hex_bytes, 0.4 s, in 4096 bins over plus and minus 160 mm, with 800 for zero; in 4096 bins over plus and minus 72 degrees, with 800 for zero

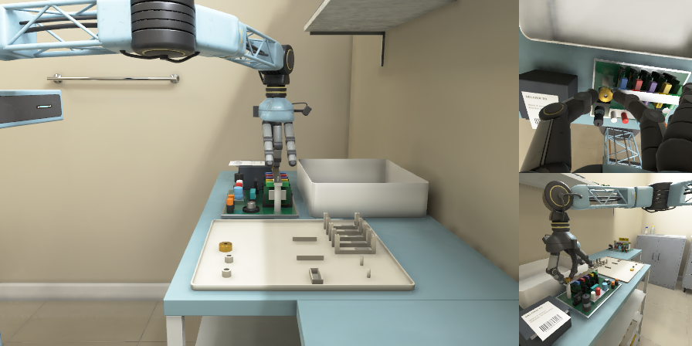R 47 207 1230, 0 100 1, 8 1 -100, 24, tips 0 -24 176, 30 125 157, 0 23 178, -30 125 157. Camera 321, 0 20 98, 100 0 0

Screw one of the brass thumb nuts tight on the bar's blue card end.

7FF808805800801872F718008667D28007A884C8007447B98007A184E
